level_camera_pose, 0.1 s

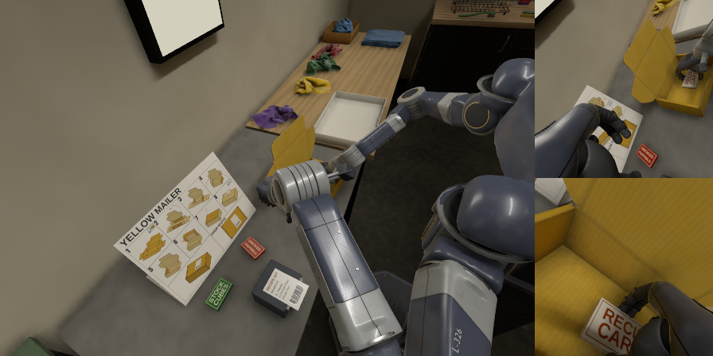R 146 812 703, 0 100 0, -82 0 58, 53, tips 14 14 124, 24 81 126, 6 82 125, -10 42 56, -22 42 51. L 2 486 356, 0 100 0, 34 0 -94, 43, tips 15 -18 125, 23 -76 126, 6 -76 125, -10 -40 67, -22 -40 59. Base. Camera 834, -6 72 69, 100 8 0
R537703426500600500418500558053t500500500i500500500m500500500r500500500l500500500 L500622339500600500534500406043t500500500i500500500m500500500r500500500l500500500 B500500500

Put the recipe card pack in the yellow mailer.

R537703426500600500418500558038t501522496i499489499m500489498l501500500 L501626339500600500534500406044
